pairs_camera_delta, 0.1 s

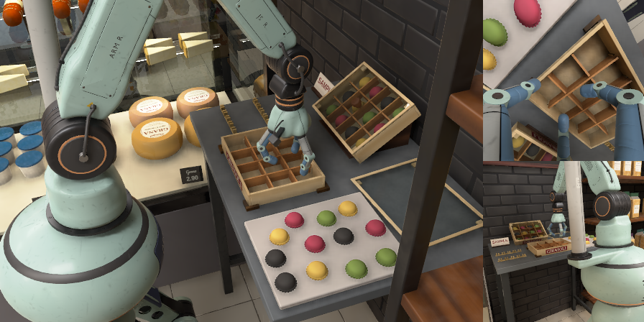R 112 -3 1086, 7 79 61, -58 -47 67, 62, tips 0 -48 146, 31 18 138, -29 17 136. Base. Camera 732, -7 -79 -61

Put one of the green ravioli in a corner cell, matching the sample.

position x=+14 y=+16 z=-23 rotation rx=-0.7 ry=-2.8 rz=-1.9 grip=-10 thumb thumb_x=+0 thumb_y=+12 thumb_z=-9 index index_x=-3 index_y=-1 index_z=-5 middle middle_x=+2 middle_y=-1 middle_z=-3 | base forward=+0 left=+0 turn_left=+0.0
